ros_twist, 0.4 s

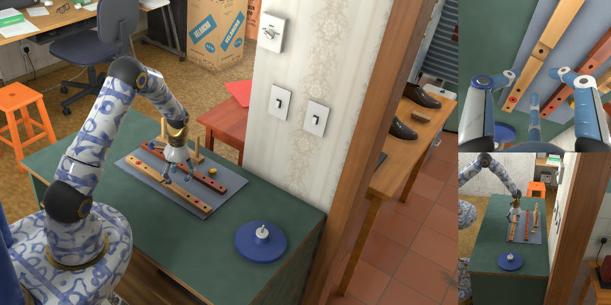R 523 75 73, -1 1 -100, 100 -4 -1, 53, tips 0 -35 147, 30 17 147, -30 17 147. Base. Camera -348 -728 1114, 65 44 -61, 61 -79 8

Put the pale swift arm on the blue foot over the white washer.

twist: {linear: {x: 0.000, y: 0.002, z: -0.012}, angular: {x: 0.00, y: 0.00, z: 0.00}}
gripper: {position: 0.052}
thumb: {thumb_x: 0.000, thumb_y: 0.000, thumb_z: 0.000}
index: {index_x: 0.000, index_y: 0.000, index_z: 0.000}
middle: {middle_x: 0.000, middle_y: 0.000, middle_z: 0.000}
cmd_vel: {linear: {x: 0.000, y: 0.000}, angular: {z: 0.000}}
